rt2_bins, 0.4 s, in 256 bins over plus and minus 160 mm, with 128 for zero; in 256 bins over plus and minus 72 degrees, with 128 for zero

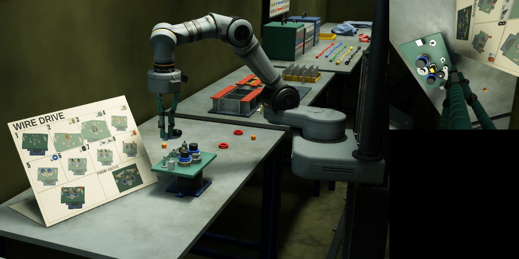R 556 156 168, 0 -2 -100, 97 23 0, 16. Base. Camera 181 1736 699, 17 -94 -31, -98 -18 1

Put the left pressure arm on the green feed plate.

0 121 184 130 129 128 149 238 128 128 128
